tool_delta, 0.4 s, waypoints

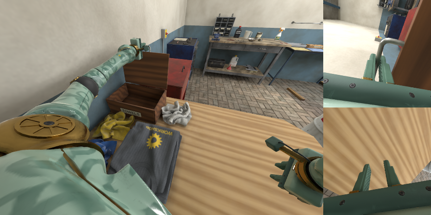R 364 375 115, 27 91 32, 61 -42 67, 30. L -121 175 820, 33 0 95, -1 100 0, 9. Base. Head 42 42. Camera 1389, 0 67 74, 100 0 0

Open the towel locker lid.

R501500499 L497502505500499499498 B500500500
